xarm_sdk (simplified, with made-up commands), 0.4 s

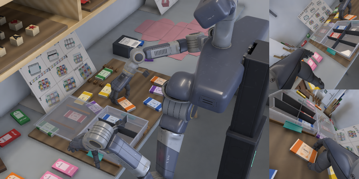R 500 -80 27, 0 0 -100, 38 92 0, 46, tips 15 15 124, 23 76 125, 7 76 125, -10 40 64, -21 39 58. L 342 401 173, 0 0 -100, -94 34 0, 96, tips 15 12 123, 21 -106 124, 4 -106 125, -13 -107 122, -28 -104 102. Base. Camera -250 1098 1188, 39 -68 -62, -87 -50 0
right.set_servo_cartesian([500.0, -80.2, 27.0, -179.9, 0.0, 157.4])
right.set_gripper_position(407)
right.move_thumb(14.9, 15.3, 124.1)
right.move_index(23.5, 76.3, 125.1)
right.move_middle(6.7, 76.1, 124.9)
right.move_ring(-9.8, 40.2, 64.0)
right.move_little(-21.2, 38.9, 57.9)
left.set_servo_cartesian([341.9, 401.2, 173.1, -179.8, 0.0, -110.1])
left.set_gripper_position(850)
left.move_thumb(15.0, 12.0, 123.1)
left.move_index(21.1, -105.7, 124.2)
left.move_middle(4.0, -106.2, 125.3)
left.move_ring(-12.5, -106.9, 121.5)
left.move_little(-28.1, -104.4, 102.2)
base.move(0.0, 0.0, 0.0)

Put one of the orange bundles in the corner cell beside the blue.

right.set_servo_cartesian([494.2, -73.4, 58.1, -180.0, 1.4, 158.4])
right.set_gripper_position(274)
right.move_thumb(15.8, 26.2, 122.5)
right.move_index(23.5, 70.2, 124.1)
right.move_middle(5.7, 69.9, 123.9)
right.move_ring(-9.8, 40.2, 59.7)
right.move_little(-20.1, 39.9, 54.3)
left.set_servo_cartesian([341.8, 401.3, 173.1, -179.8, 0.0, -110.1])
base.move(-0.1, -0.1, 0.0)
